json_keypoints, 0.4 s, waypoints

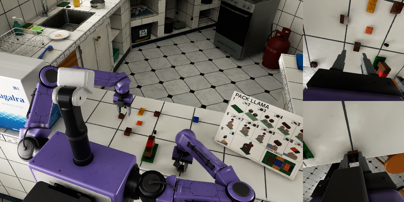R 369 -293 37, 0 0 -100, 8 -100 0, 30. L 526 79 142, 0 0 -100, 8 -100 0, 45. Base. Camera -381 -397 1084, 72 25 -65, 34 -94 2
{"right": {"points": [369.5, -293.8, 156.5, 367.1, -268.1, 36.6, 371.1, -318.4, 36.4]}, "left": {"points": [525.7, 79.0, 261.9, 528.7, 46.6, 141.9, 523.1, 111.8, 141.9]}, "base": [0.0, 0.0, 0.000]}

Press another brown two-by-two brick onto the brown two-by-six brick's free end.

{"right": {"points": [387.1, -151.6, 239.8, 385.8, -141.3, 119.9, 387.6, -161.2, 119.8]}, "left": {"points": [525.3, 79.3, 262.0, 528.3, 46.9, 141.9, 522.7, 112.0, 142.0]}}
